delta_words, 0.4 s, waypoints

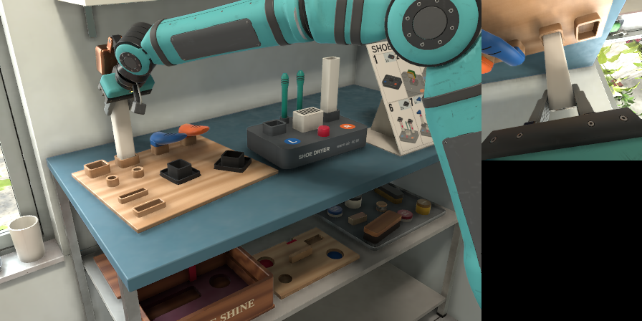R -308 314 1020, -45 71 54, -76 0 -64, 40. Camera 471, -1 41 91, 100 3 0

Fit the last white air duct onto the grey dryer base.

R right 79 up 81 near 26 tipaway 17 ccw 1 tipleft 14 close 39
